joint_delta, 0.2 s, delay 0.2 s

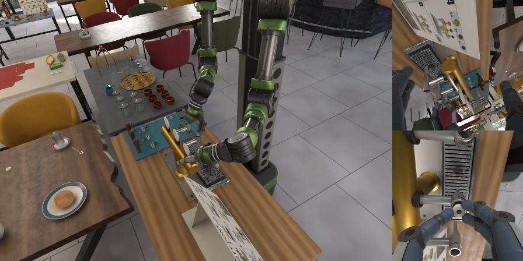R joints -50 11 96 -27 -80 -134, 434 131 216, -3 2 -100, -100 -5 3, 11, tips 0 -14 146, 12 14 147, -12 13 147. L joints 34 22 84 65 -91 133, 584 360 293, 7 -54 -84, 83 -44 35, 126, tips 0 75 146, 12 -74 147, -12 -74 147. Torso joints 755. Base. Camera 893 893 1003, -39 -65 -66, -82 57 -8

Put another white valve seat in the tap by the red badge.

R500504485502500501489t500504498i500497499m500496499 Lt500500499i500500500m500499500 B500500500
